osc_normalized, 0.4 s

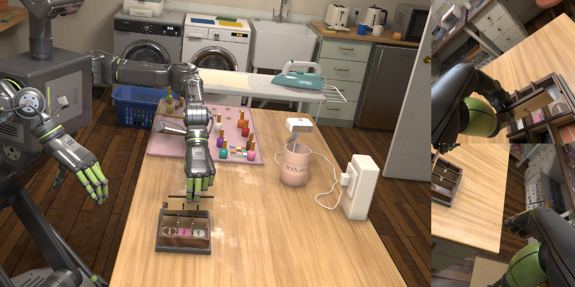R 387 -314 1057, 0 0 -100, 99 15 0, 96, tips 15 -12 123, 21 106 124, 4 106 125, -13 107 122, -28 104 102. L 564 -67 968, 7 -6 -100, -52 85 -9, 0, tips 15 -40 124, 24 -54 125, 6 -55 125, -10 -43 56, -22 -42 51. Base. Camera 969 -1081 1626, -30 86 -41, 92 38 11

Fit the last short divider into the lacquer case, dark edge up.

[-0.001, 0.001, 0.001, 0.000, 0.000, 0.000, -1.00, 0.000, 0.000, 0.000, 0.000, 0.000, 0.000, 0.000, 0.000, 0.000, 0.000, 0.000, 0.000, 0.000, 0.000, 0.000, 0.007, -0.169, -0.086, -0.004, -0.002, -0.102, 1.00, 0.000, 0.000, 0.000, 0.000, 0.000, 0.000, 0.000, 0.000, 0.000, 0.000, 0.000, 0.000, 0.000, 0.000, 0.000, 0.000, 0.000, 0.000]
